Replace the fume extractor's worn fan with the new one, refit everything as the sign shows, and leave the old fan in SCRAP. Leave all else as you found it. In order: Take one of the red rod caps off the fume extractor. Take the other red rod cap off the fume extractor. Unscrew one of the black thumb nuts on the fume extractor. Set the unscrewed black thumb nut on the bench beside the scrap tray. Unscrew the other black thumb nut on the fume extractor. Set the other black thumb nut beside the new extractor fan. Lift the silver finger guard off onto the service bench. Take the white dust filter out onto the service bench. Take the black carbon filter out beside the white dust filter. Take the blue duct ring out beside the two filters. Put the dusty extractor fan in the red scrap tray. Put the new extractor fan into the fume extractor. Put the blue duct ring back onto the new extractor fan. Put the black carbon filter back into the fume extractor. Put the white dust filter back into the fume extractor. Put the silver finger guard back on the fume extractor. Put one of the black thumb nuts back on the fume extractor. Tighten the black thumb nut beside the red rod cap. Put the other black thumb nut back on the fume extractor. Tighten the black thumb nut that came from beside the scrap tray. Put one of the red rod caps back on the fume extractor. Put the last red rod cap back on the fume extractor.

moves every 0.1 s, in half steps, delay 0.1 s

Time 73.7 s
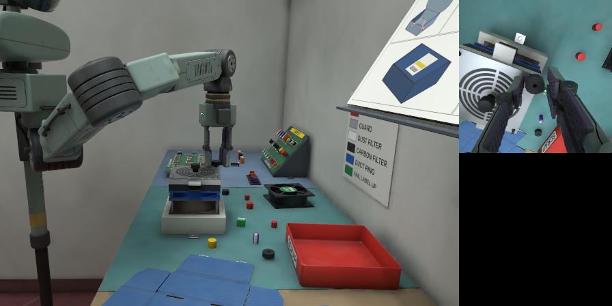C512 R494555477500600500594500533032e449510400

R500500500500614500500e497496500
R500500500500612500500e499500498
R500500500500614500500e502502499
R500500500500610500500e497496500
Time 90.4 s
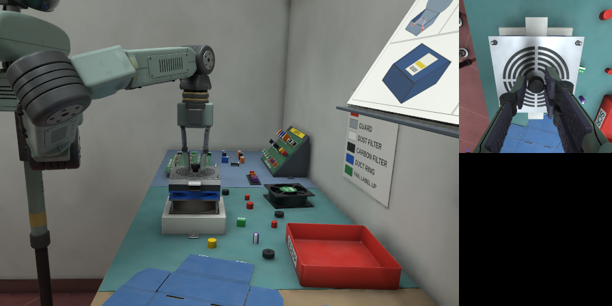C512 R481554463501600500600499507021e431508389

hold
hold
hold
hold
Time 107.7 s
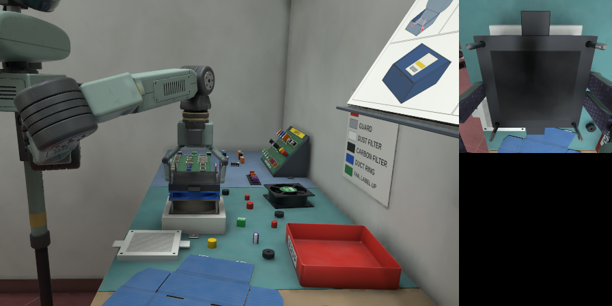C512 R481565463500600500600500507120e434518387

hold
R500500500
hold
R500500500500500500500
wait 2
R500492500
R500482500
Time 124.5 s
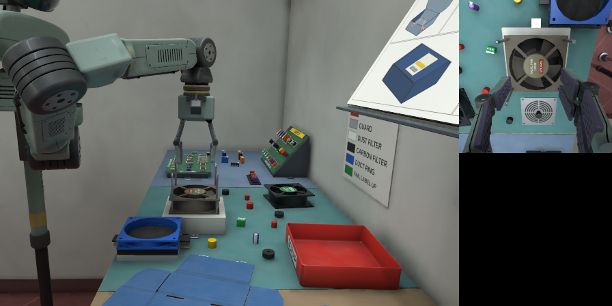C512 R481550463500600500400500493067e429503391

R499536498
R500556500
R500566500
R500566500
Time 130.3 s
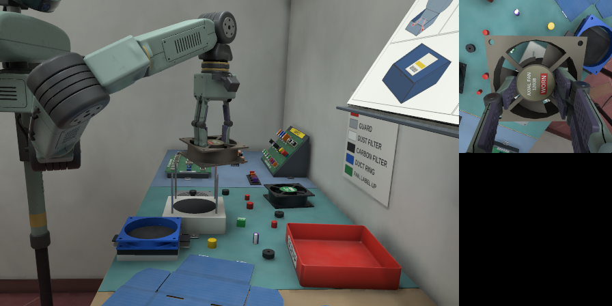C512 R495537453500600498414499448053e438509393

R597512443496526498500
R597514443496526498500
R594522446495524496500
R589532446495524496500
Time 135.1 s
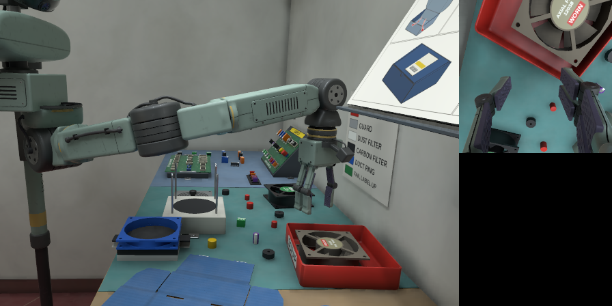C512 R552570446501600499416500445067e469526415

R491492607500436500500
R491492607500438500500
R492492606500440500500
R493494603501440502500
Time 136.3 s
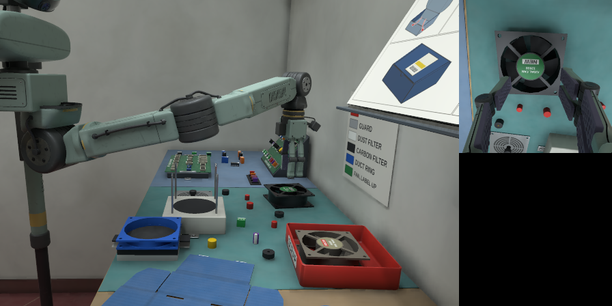C512 R547566508500600500527500404067e482525449

R500500500502500499500
hold
hold
R501520502500506500500
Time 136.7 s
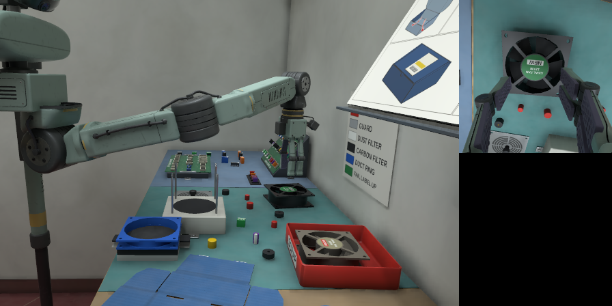C512 R547566509500600500529500404067e482525449

R502540503500512500500
R503556505500512500500
R502562503500508500500e507538493
R503552500500504500500
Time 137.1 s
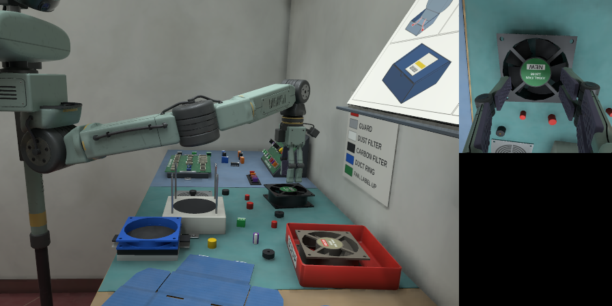C512 R548573509500600500523500403067e483528448

R500538500500502500500
R500516500
hold
hold
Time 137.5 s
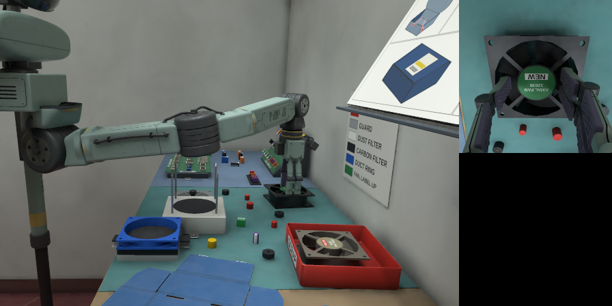C512 R548581509500600500521500402067e483533447

R500498500500500500475
hold
R500500500
hold
hold
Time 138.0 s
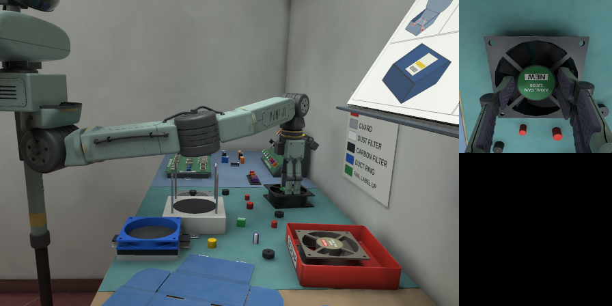C512 R548581509500600500521500402055e483533447

hold
hold
hold
hold
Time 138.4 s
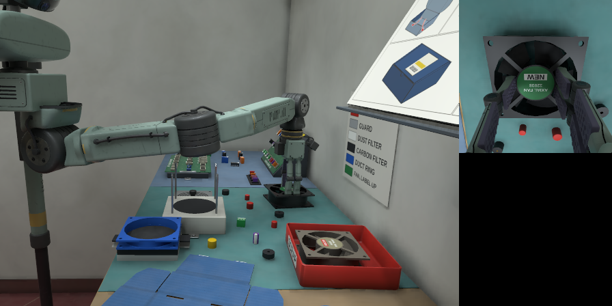C512 R548581509500600500521500402053e483533447

hold
R500480500
R499456498
R486426490
R471406479500502500500
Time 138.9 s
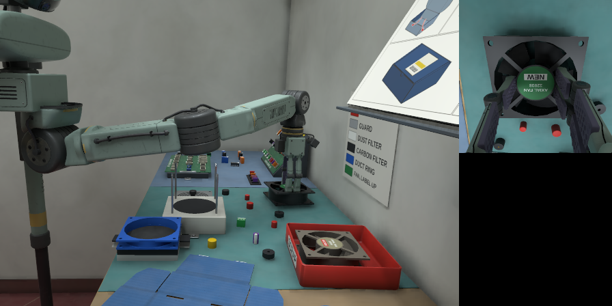C512 R548577509500600500521500402053e483531448

R450408464500504500500
R433420454500504500500
R426428447500504500500
R423428447501504502500
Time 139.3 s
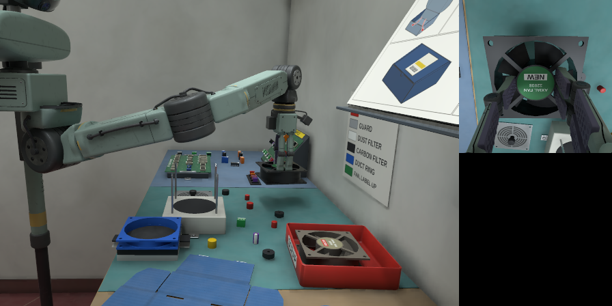C512 R538560503501600500519500402053e479522438

R423430447500504503500
R423434447500504503500
R418440443498506501500
R414452441498506501500
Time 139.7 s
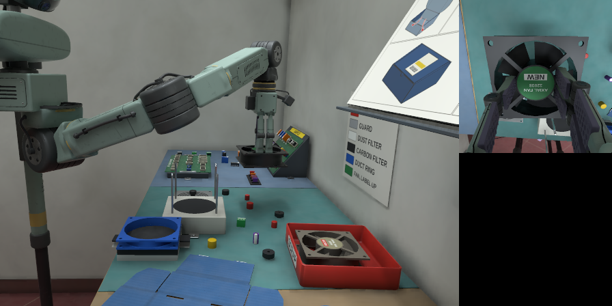C512 R522546492501600500516500401053e470515424

R410468439501506502500e438480426
R406480434501506502500e424476421
R405486432500506503500e421482424
R405488435500504503500
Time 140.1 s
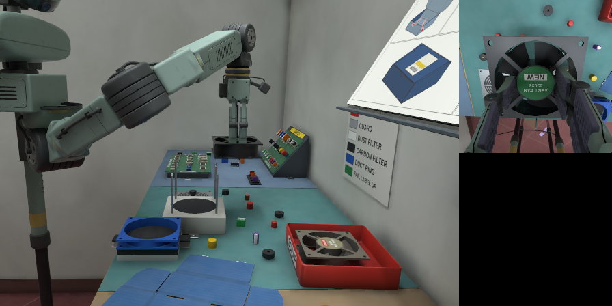C512 R503539479501600500511500401053e457510408

R409494437500504503500
R417502442500506503500
R443518462
R476532483e468508476
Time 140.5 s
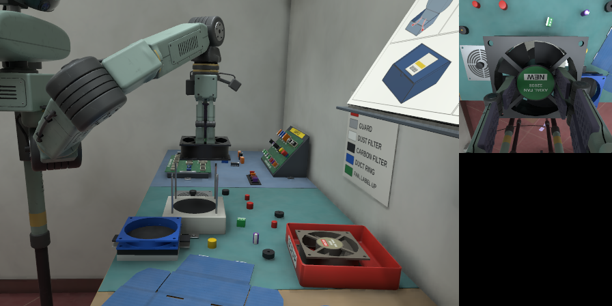C512 R484538466501600500507500400053e441511394

R495526496e483500490
R499510498500500500500
hold
hold
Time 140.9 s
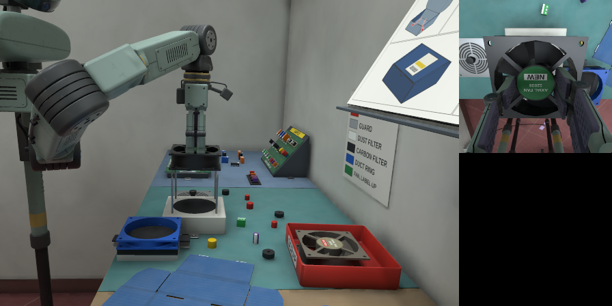C512 R481543463500600500507500400053e437512391

R500506500
R500514500
R500520500
R500520500
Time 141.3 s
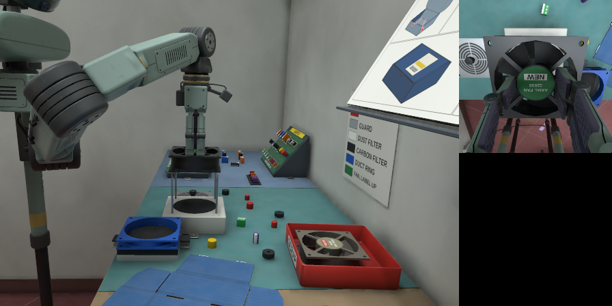C512 R481544463500600500507500400053e437513390

R500520500501500502500
R500522500501500502500
R500522500
hold
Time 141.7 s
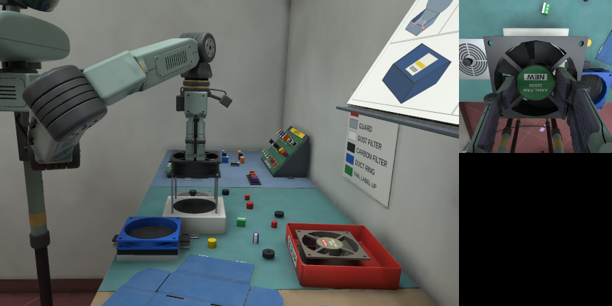C512 R481547463500600500507500400053e437514390

hold
R500520500
R500534500
R500548500
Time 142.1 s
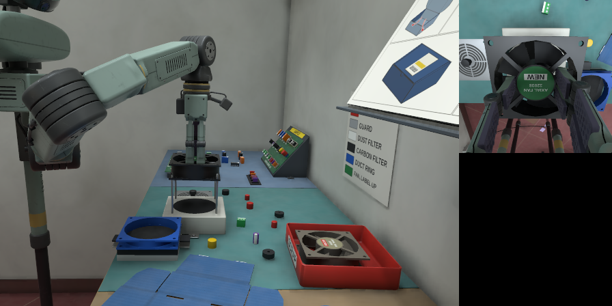C512 R481549463500600500507500400053e437515389

R500552500
R500554500
R500554500
R500556500
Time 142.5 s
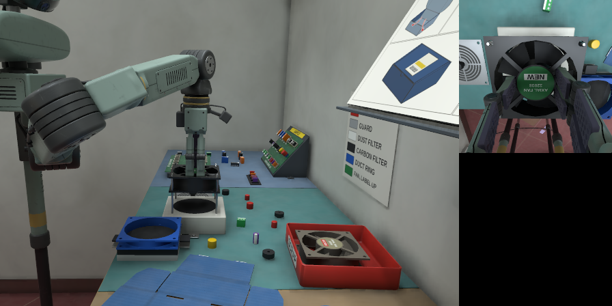C512 R481557463500600500507500400053e437519388

R500556500
R500550500
R500544500
R500538500
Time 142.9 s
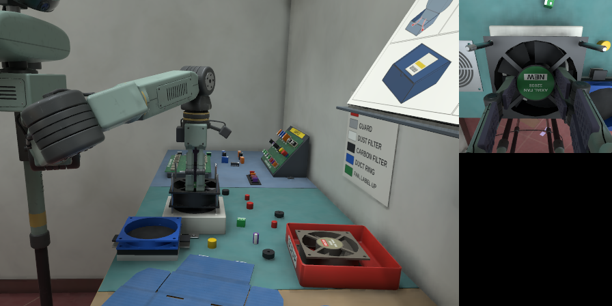C512 R481566463500600500507500400053e437523386

R500530500
R500522500
hold
hold
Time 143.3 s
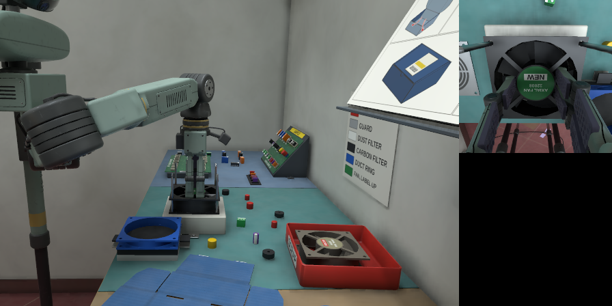C512 R481570463500600500507500400053e437525386

R500508500
R500502500501500502514
R500498500
hold
R500500500500500500500
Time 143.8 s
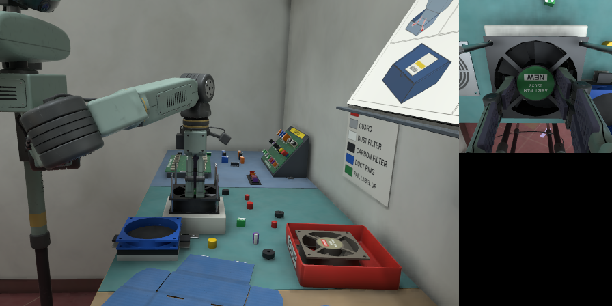C512 R481570463500600500507500400057e437524386

hold
hold
hold
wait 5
R500480500
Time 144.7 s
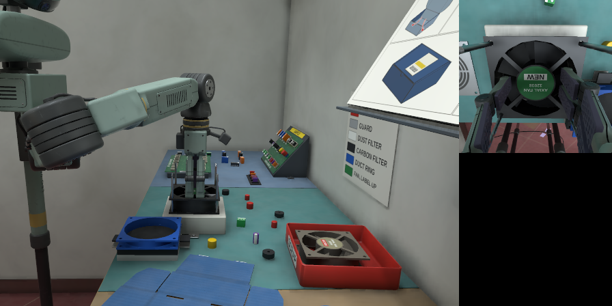C512 R481570463500600500507500400067e437524386

R500456500503500500500
R500426500506500501500
R499408496508500501461
R491414477e463458497
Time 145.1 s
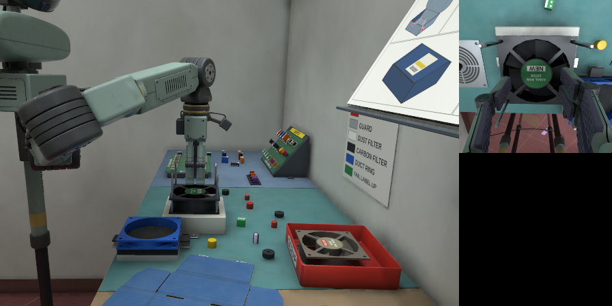C512 R481558463500600503507503400067e436521386

R482436451503500500500e440466484
R472472422e419492469
R465502402e398504464
R462516392497500500500e390512466
